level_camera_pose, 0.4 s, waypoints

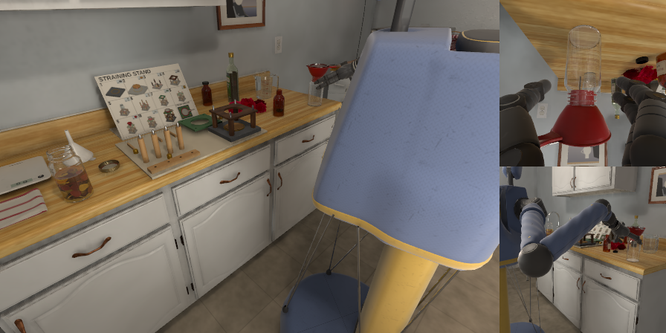R 417 372 1516, -63 53 57, -68 -1 -74, 115, tips 0 -68 177, 15 69 178, -15 68 178. Base. Camera 1426, -1 52 86, 100 2 0
R604593629437553557432499426115t500500500i500500500m500500500 B500500500

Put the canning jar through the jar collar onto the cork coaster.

R596600637437553557432499426104t500504500i500492500m500492500
